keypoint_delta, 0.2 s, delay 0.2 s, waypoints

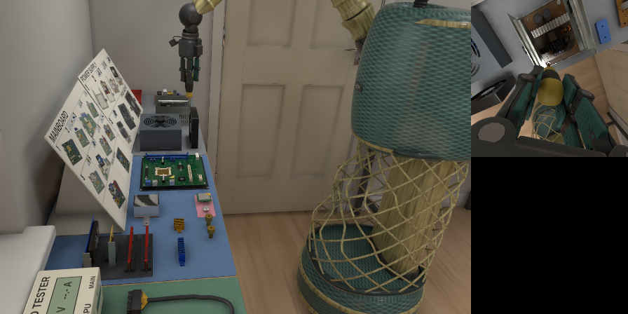R -149 438 1535, 0 100 2, 53 -2 85, 28. Base. Camera 638, 3 45 89, 100 -7 0

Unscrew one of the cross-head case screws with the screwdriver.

R501502500525499517476501475 B500500500
